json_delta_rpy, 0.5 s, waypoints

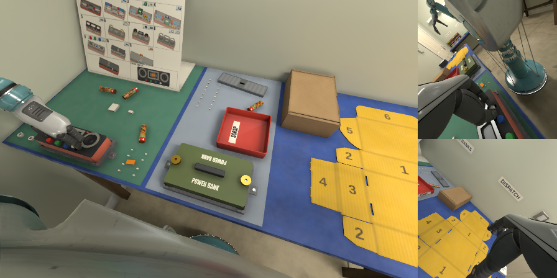R 314 -453 312, 0 0 -100, 100 0 0, 96, tips 15 -12 123, 21 106 124, 4 106 125. L 277 452 64, 0 5 -100, -1 100 5, 3, tips 15 -34 125, 16 -60 126, 6 -43 74. Base. Head 18 57. Camera 157 21 471, 52 17 -84, 31 -95 0

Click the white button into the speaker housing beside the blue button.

{"right": {"position": {"x": 0.1, "y": 0.3, "z": 0.2}}, "left": {"position": {"x": -0.1, "y": 0.6, "z": -1.7}, "rotation": {"roll": 0.1, "pitch": 0.0, "yaw": 0.0}, "thumb": {"thumb_x": 0.1, "thumb_y": -0.4, "thumb_z": -0.5}, "index": {"index_x": -0.2, "index_y": -0.5, "index_z": 0.4}, "middle": {"middle_x": 0.4, "middle_y": 0.1, "middle_z": -0.7}}}
